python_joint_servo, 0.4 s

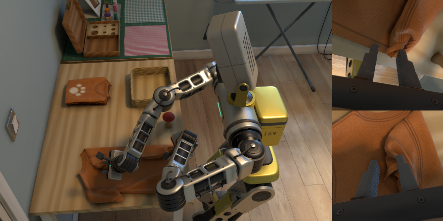R joints 87 -22 -116 42 -115 86 72, 567 44 45, 50 -46 -74, -15 -88 44, 28. L joints 89 27 -109 137 -123 58 139, 264 -13 44, 12 -41 -90, 33 -84 43, 29. Torso joints 377. Base. Camera 381 918 1271, -5 -69 -72, -100 7 0
right.servo_j([1.511, -0.382, -2.021, 0.739, -2.000, 1.499, 1.262])
right.gripper.move(0.028)
left.servo_j([1.556, 0.472, -1.903, 2.386, -2.145, 1.013, 2.430])
left.gripper.move(0.029)
torso.move(0.377)
base.move(0.000, 0.000, 0.000)

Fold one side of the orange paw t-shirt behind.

right.servo_j([1.549, -0.354, -1.985, 0.820, -2.000, 1.473, 1.320])
right.gripper.move(0.029)
left.servo_j([1.648, 0.471, -1.902, 2.376, -1.944, 1.019, 2.315])
torso.move(0.378)
